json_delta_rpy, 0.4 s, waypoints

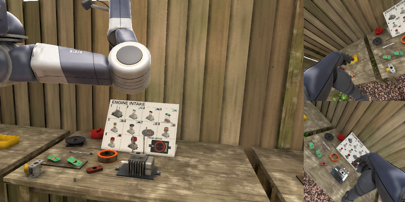R 379 -456 514, 0 0 -100, 100 0 0, 85, tips 15 -12 123, 18 105 124, 5 70 116, -13 78 120, -27 89 108. L 427 30 522, 0 0 -100, -100 0 0, 96, tips 15 12 123, 21 -106 124, 4 -106 125, -13 -107 122, -28 -104 102. Base. Camera -487 -521 533, 98 -7 -18, -7 -100 3

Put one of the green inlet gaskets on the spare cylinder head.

{"right": {"position": {"x": 0.1, "y": 0.0, "z": 0.2}, "rotation": {"roll": -0.1, "pitch": 0.0, "yaw": 0.0}, "grip": 0.75, "thumb": {"thumb_x": -0.1, "thumb_y": 0.0, "thumb_z": 0.0}, "index": {"index_x": -2.8, "index_y": 0.2, "index_z": -0.1}, "middle": {"middle_x": 1.4, "middle_y": -26.5, "middle_z": -41.1}, "ring": {"ring_x": 2.5, "ring_y": -37.4, "ring_z": -53.3}, "little": {"little_x": 5.2, "little_y": -50.3, "little_z": -46.4}}, "left": {"position": {"x": 0.1, "y": -0.1, "z": 0.1}, "rotation": {"roll": -0.1, "pitch": 0.0, "yaw": 0.0}}}
